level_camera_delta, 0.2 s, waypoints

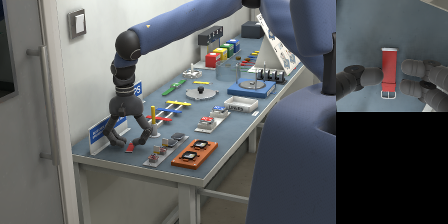R -154 754 1681, 1 100 -1, -99 1 17, 22, tips 0 -23 158, 15 21 160, -15 22 160. Base. Camera 768, -1 36 93, 100 3 0

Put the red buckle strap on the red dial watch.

R503504499500497500501t500500500i500500500m500501500 B500500500
